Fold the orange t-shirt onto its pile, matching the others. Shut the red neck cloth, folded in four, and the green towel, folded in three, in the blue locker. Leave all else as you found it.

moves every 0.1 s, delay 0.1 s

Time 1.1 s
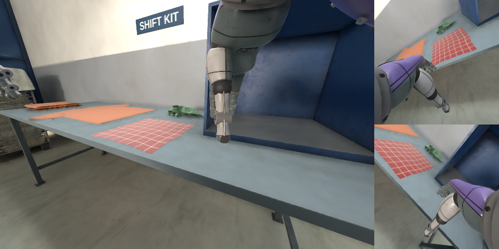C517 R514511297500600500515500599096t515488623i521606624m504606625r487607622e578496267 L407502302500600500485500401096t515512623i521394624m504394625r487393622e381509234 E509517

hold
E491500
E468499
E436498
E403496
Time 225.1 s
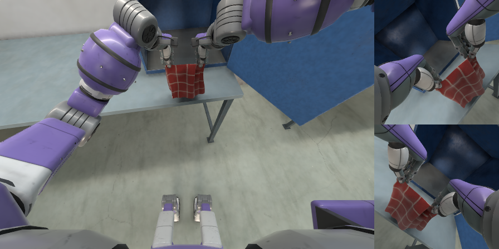C562 R514579362497599510474489596000t515539625i521553626m504551626r488547622e582502298 L484579361502600510481510402000t516459625i522447626m504451626r488453621e429569288 E500562

hold
hold
hold
hold
hold
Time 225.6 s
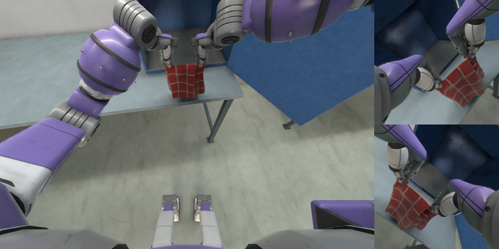C562 R514579362497599510474489596000t515539625i521553626m504551626r488547622e582502298 L484579361502599510481510402000t517459625i522447626m504451626r488453621e429569288 E500562

hold
hold
hold
hold
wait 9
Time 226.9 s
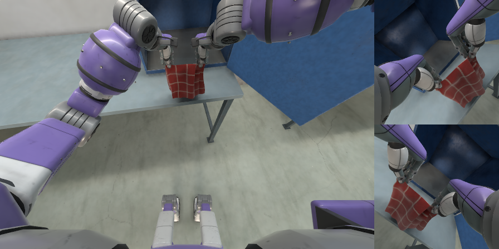C562 R514579362497599510474489596000t515539625i521553626m504551626r488547622e582502298 L484579361502599510481510402000t517459625i522447627m504451626r488453621e429569288 E500562

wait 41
R501505500 L499505501501499500500
R501511501 L500511502
R502516504499501500500 L500516504
R503517507 L500517507
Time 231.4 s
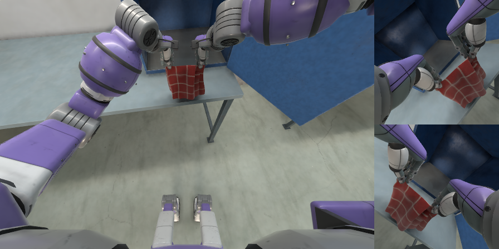C562 R514581363497599510474489596000t515539625i521553626m504551626r488547622e582504299 L484581362502599510481511402000t517459625i522446627m504451626r488453621e429570287 E500562

R502517511 L500517512
R502516514 L500515516
R502514517 L500514519
R502513520 L500513519
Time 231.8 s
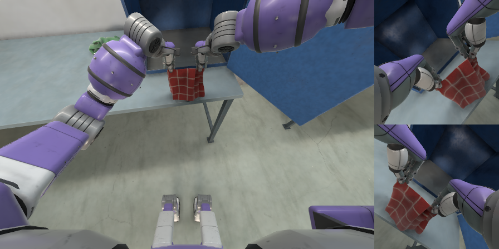C562 R515587367497600509475490596000t515539625i521553626m504551626r488547622e579509301 L485588366502599510481510402000t517459625i522446627m504451626r488453621e431572287 E500562

R502513520501500499500e493518505 L499513519
R501514518 L499513519502499500500
R502515517501499500500 L499514518
R502516517501499500500 L498516516502499500500
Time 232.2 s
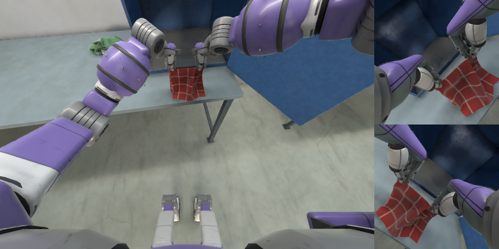C562 R515593375497599510475490596000t515539625i521553626m504551626r488547622e576516303 L485593375502599511482511402000t517459625i522446627m504451626r488453621e435571289 E500562

R501515517502500500500 L498515516
R501515516502500500500 L498515516502499500500
R501516516502499500500 L498515517
R501515517 L499515517502499500500
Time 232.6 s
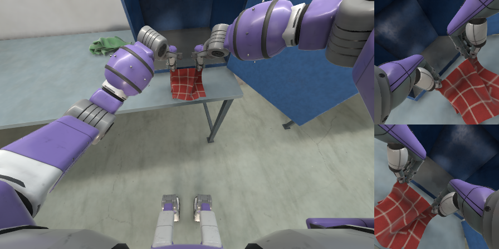C562 R515599383496599511474488596000t515539625i521553626m504551626r488547622e571522305 L485600381502599512483513402000t517459625i522446627m504451626r488453621e438570290 E500562

R501515517 L499514517
R501515518502499500500 L498514517502499500500
R501514518 L498513517503499500500
R501513518502499500500 L499513517
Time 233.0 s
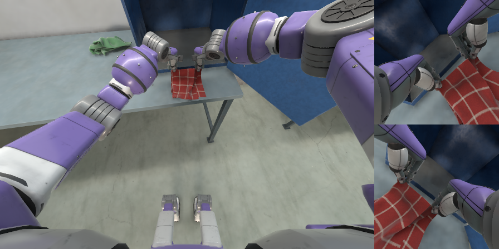C562 R515606390496599513473486595000t515539625i521553626m504551626r488547622e565529307 L485606389503599514484514402000t517459625i522446627m504452626r488453621e443568293 E500562

R502513518502500500500e484526499 L499513517502499500500
R502513517502500500500e482530497 L499512517502499500500
R502512514e479525497 L498511514
R501508511e480517497 L498507511502500500500
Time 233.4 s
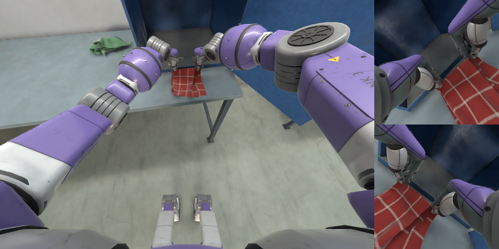C562 R516611398495599515472484595000t515539625i521553626m504551626r488547622e557539306 L485611396503599516485516403000t517459625i522446627m504452626r488453621e450565296 E500562

R501506505e489510499 L498505505
Re496503499
hold
R501501500
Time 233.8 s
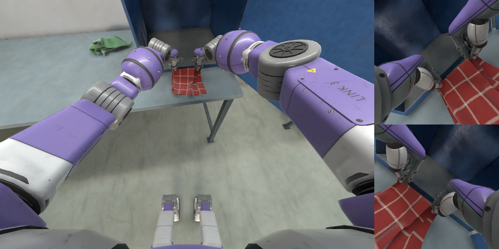C562 R516613400495599516472483595000t515539625i521553626m504551626r488547622e552543306 L485613399503598517485518403000t517459625i522446627m504452626r488453621e452563297 E500562

hold
hold
hold
hold
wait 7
